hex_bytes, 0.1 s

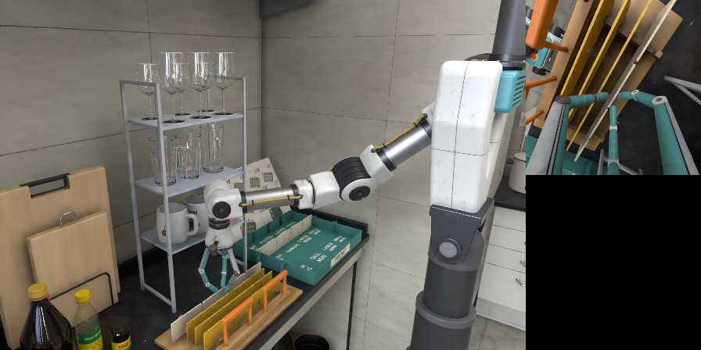R -119 670 988, 0 100 0, -80 0 59, 21, tips 0 -17 199, 14 8 199, -15 9 199. Base. Camera 746, 0 31 95, 100 -1 0

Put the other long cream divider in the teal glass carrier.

7FF80681F800800800E0A800800800800800800800800800800800800
